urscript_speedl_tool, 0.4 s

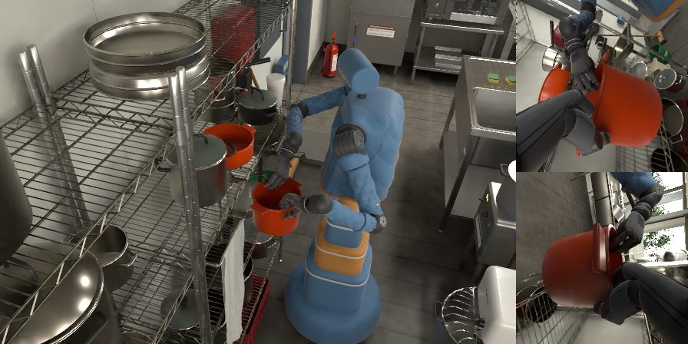R 63 1197 1473, -62 78 -10, 7 -8 -99, 0, tips 17 38 123, 24 51 124, 6 58 125, -14 65 121. L 112 1198 1295, -55 84 1, 30 21 -93, 0, tips 17 -34 123, 24 -47 123, 6 -52 124, -14 -43 56. Camera 2314, 0 61 80, 100 -1 0

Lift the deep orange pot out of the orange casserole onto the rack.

speedl(in_tool([0.059, -0.007, 0.071, 0.00, 0.00, 0.00]), a=5) # right
rq_move(255) # right
set_thumb([0.000, 0.000, 0.000]) # right
set_index([0.000, 0.000, 0.000]) # right
set_middle([0.000, 0.000, 0.000]) # right
set_ring([0.000, 0.000, 0.000]) # right
speedl(in_tool([0.046, 0.019, 0.077, 0.00, 0.00, 0.00]), a=5) # left
rq_move(255) # left
set_thumb([0.000, 0.000, 0.000]) # left
set_index([0.000, 0.000, 0.000]) # left
set_middle([0.000, 0.000, 0.000]) # left
set_ring([0.000, 0.000, 0.000]) # left
